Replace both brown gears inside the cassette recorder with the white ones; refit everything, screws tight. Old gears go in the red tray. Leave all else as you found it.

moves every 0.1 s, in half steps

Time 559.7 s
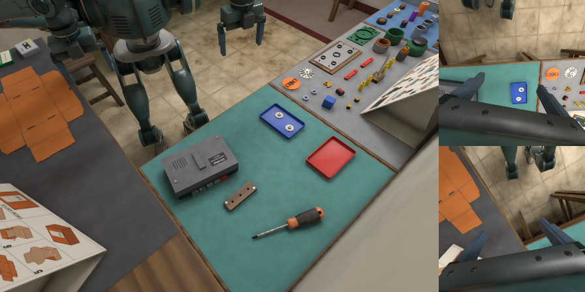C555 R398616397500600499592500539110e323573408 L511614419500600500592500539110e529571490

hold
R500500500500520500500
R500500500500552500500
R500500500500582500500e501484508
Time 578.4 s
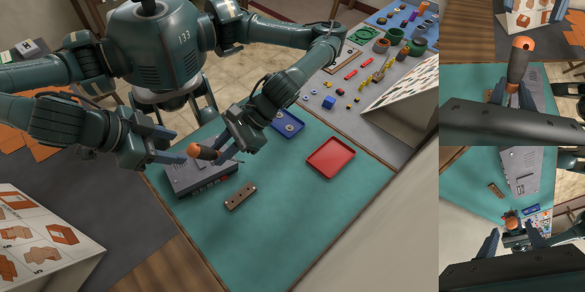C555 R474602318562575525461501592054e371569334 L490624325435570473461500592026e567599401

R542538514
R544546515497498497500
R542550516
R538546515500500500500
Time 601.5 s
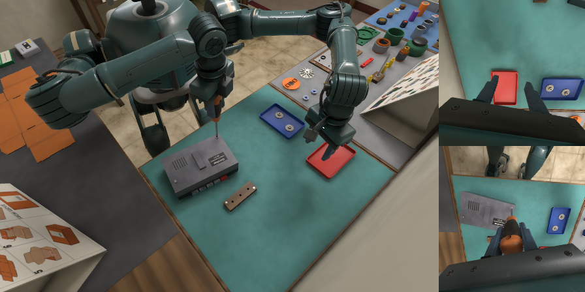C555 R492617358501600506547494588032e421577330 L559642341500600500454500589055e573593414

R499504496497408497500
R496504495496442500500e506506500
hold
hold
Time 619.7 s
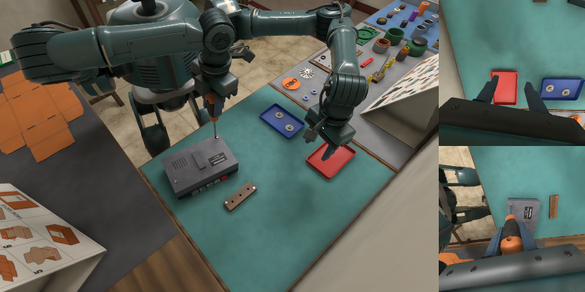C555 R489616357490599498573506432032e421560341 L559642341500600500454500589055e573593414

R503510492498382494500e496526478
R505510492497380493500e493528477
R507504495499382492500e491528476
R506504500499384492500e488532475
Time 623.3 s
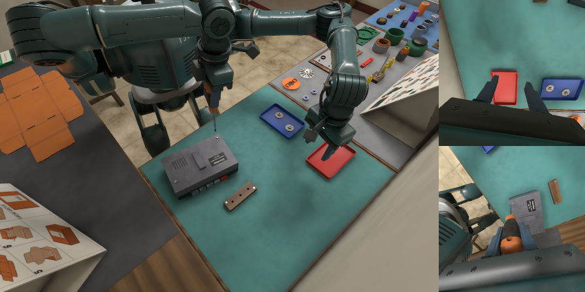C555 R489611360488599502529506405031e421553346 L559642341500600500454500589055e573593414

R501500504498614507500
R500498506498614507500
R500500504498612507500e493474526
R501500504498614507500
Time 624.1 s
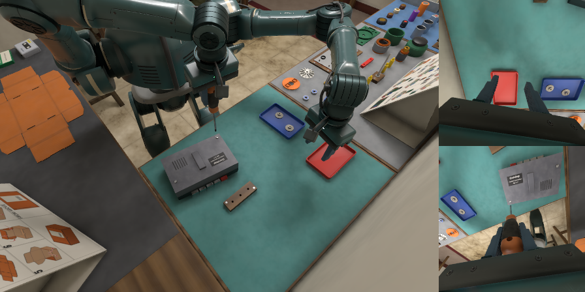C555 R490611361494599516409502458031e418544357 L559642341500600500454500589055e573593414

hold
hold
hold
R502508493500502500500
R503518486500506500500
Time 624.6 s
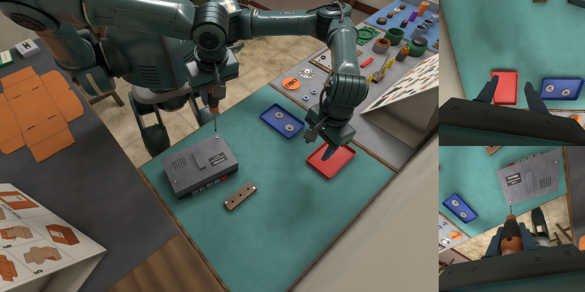C555 R490611361495599516408501460031e418544358 L559642341500600500454500589055e573593414

R504524488
R502524493
R499522498
R500520500500496500500
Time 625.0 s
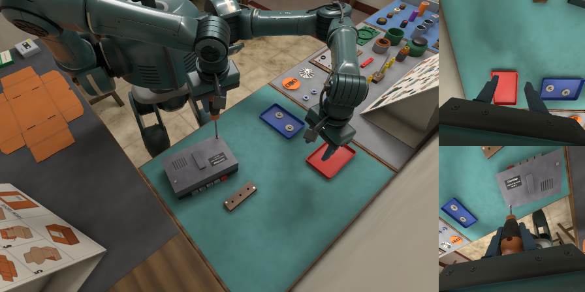C555 R490616359495599516407502462032e419545356 L559642341500600500454500589055e573593414

R499514498499474498500
R497514497499448496500
R496514495500418494500e506522476
R495514493500396494500e509526473
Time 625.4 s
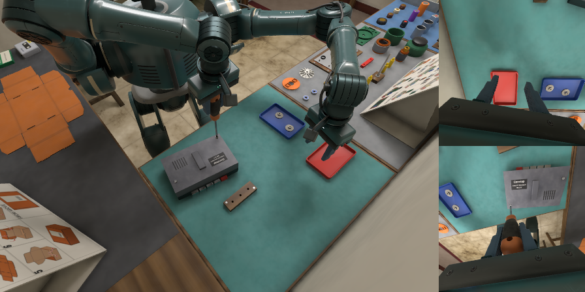C555 R490616359492599514425504434032e420548353 L559642341500600500454500589055e573593414

R495512493499384492500e508526471
R495512491499382492500e506526472
R496512491500380494500e504526473
R498510490498382494500e505526474
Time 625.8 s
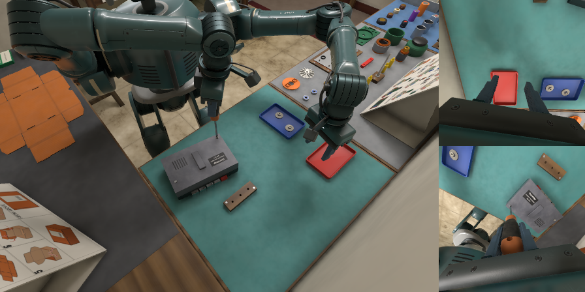C555 R490616358489599507498507400031e421553347 L559642341500600500454500589055e573593414

R500510489498382494500e501526476
R499510487497382493500e497526475
R500510489495382493500e495526476
R502510489495382493500e494526474
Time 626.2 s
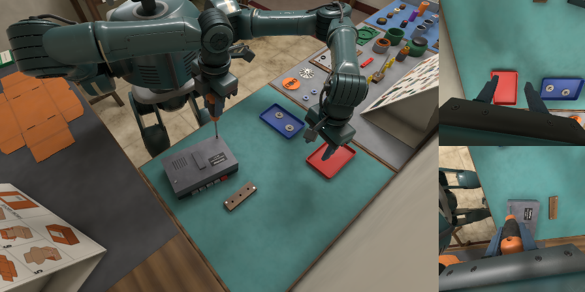C555 R490616357492600499573505432032e420558341 L559642341500600500454500589055e573593414

R505510490495382493500e494528474
R505510492495382493500e492530473
R506510493495382491500e490532474
R507510495496382491500e489534472
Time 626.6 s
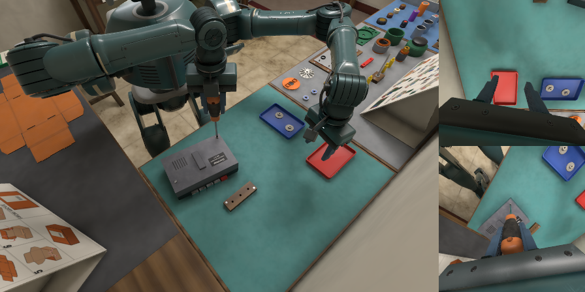C555 R491616357500600495600500508032e418564336 L559642341500600500454500589055e573593414

R506510498497382493500e492538473
R506508500497382493500e493540475
R504508500498380494500e495542476
R502508499498384494500e498540477
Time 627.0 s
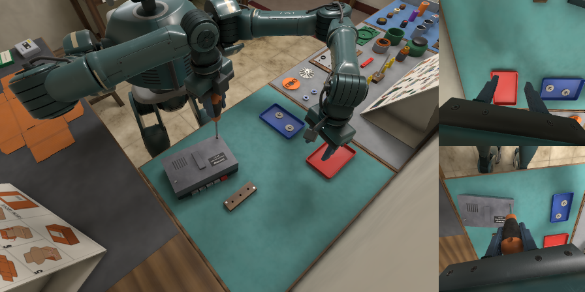C555 R492616357509600499561495579031e417572331 L559642341500600500454500589055e573593414

R500508500496402495500e500534483
R497510499495426498500e502526489
R497510497496456500500
hold
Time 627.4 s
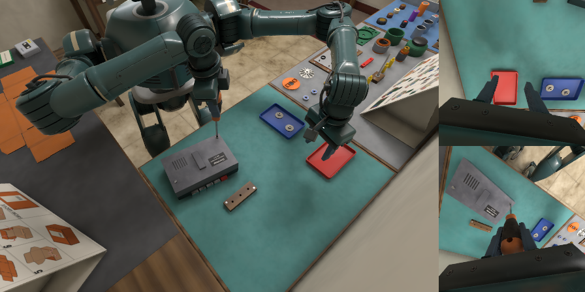C555 R493616358513599506511492599031e416578328 L559642341500600500454500589055e573593414

hold
hold
R494500502492500501500
R493492509492500497500
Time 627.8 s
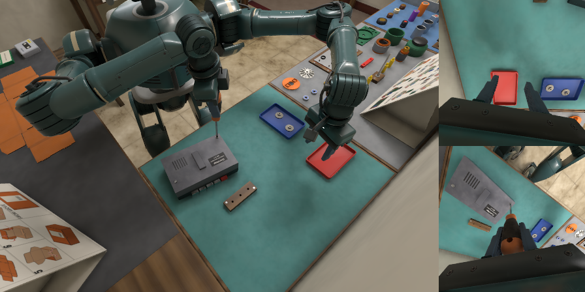C555 R493616359513599506510493599031e416578328 L559642341500600500454500589055e573593414

R494490507494504496500
R496492501497510499500
R499498496503514501500
R500500496503516501500
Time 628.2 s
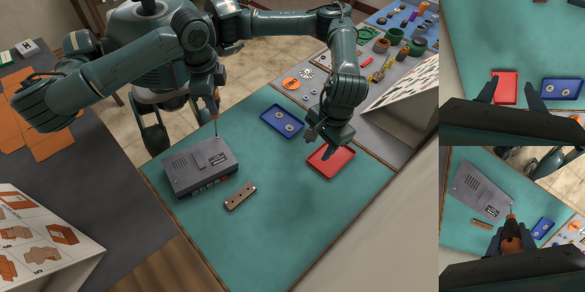C555 R492615359515599503516495599031e415576328 L559642341500600500454500589055e573593414

R500500496503518501500
R499500496503518501500
R499500496503518501500
R498500494502518499500
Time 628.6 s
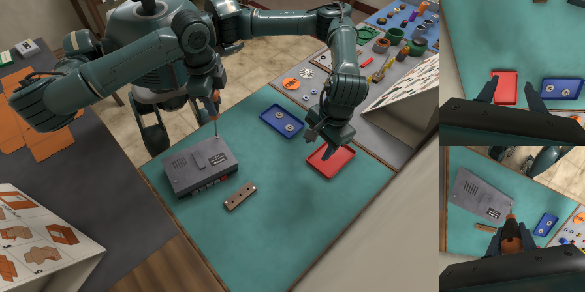C555 R491615358515599503528493596031e414576328 L559642341500600500454500589055e573593414

R499500496502518499500
R497500497504518500500
R499500496504518500500
R499500496503518501500
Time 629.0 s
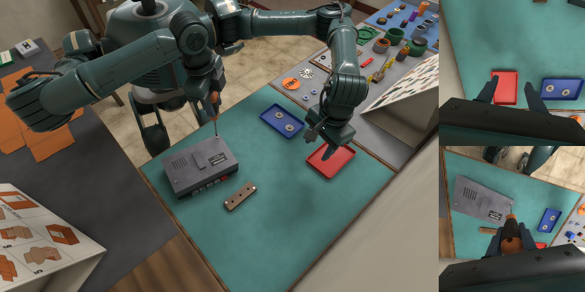C555 R491615357515599503541491591031e413576328 L559642341500600500454500589055e573593414

R499500496503516501500
R497498497503516501500
R497500497503518501500
R497500497503518501500e493490503
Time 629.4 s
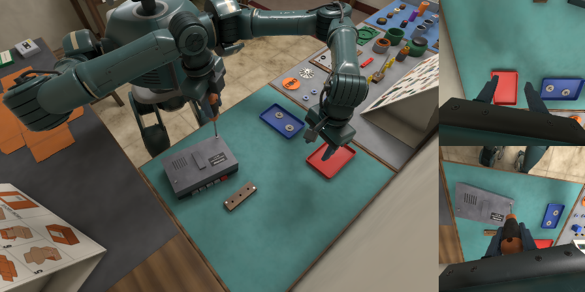C555 R491615357515599503552490585031e413575328 L559642341500600500454500589055e573593414

R499500496502518499500
R499500496502518499500
R497500497503516501500
R497500497503516501500
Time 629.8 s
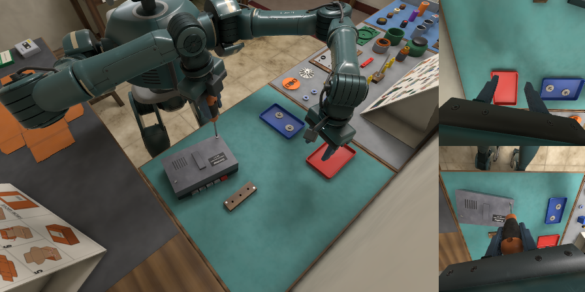C555 R490615356515599503562488578031e411573328 L559642341500600500454500589055e573593414

R497500497503518501500
R497500497503518501500
R497500497504518500500
R497500497504518500500
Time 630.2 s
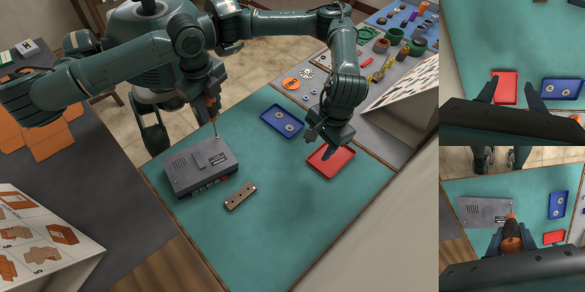C555 R489615355515599503572487569031e410573328 L559642341500600500454500589055e573593414

R497500497503518501500
R497500497502518499500
R497500499502518499500
R495500498503516501500
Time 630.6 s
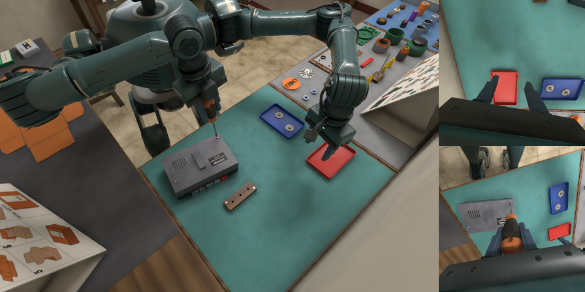C555 R489615355515599503580486558031e409572328 L559642341500600500454500589055e573593414

R496500500503516501500
R497500497503518501500
R497500499503518501500
R496500500503518501500
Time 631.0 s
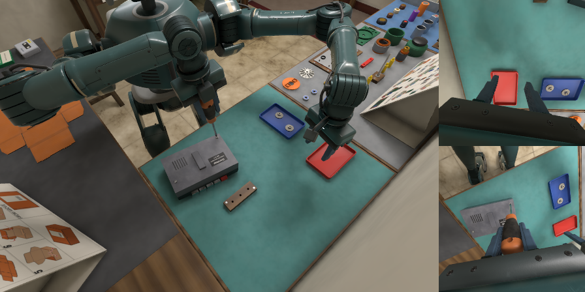C555 R488615354515599503587486548031e408572329 L559642341500600500454500589055e573593414

R496500500503516501500
R495500498503518501500
R497500497503518501500
R496500500502518499500e491490504
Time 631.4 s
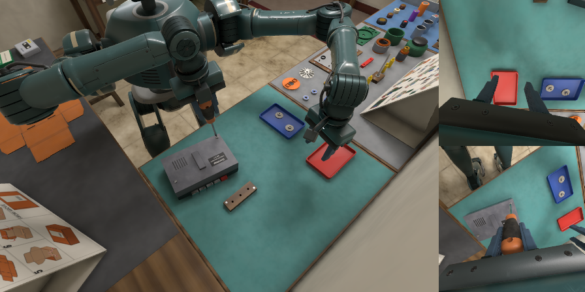C555 R487616354514599503592485536031e407571329 L559642341500600500454500589055e573593414

R496500500502516499500
R496500500503516501500
R495500498504518500500
R496500500503518501500
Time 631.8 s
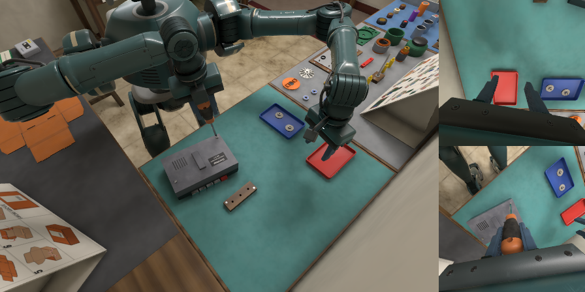C555 R486616354515599503596485524031e406570329 L559642341500600500454500589055e573593414

R496500500503518501500
R496502501503518501500
R496500500502518499500
R496500500502518499500
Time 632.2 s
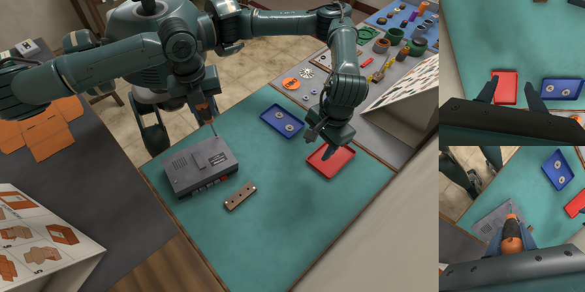C555 R485616354515599503598485511031e405569330 L559642341500600500454500589055e573593414

R496500500503518501500
R496500500504516500500
R496500500504516500500
R496500500503518501500
